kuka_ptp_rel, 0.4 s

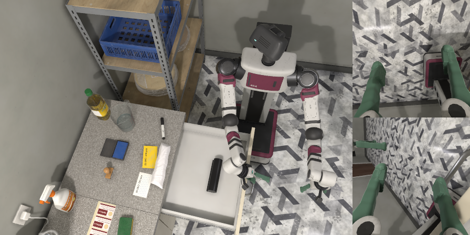R joints 62 -4 49 52 -86 26, 580 67 124, 0 77 -64, 0 -64 -77, 83. L joints 50 24 58 25 -106 14, 560 345 73, 3 -3 -100, 19 -98 4, 100. Torso joints 679. Camera 1061 -80 1742, -41 -21 -89, -24 96 -11

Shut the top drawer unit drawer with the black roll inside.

R: PTP_REL {A1 -4.37, A2 6.49, A3 8.72, A4 0.75, A5 -8.52, A6 0.81}
R: GRIP(83.6)
L: PTP_REL {A1 0.26, A2 -0.34, A3 -0.24, A4 -0.36, A5 0.01, A6 0.01}
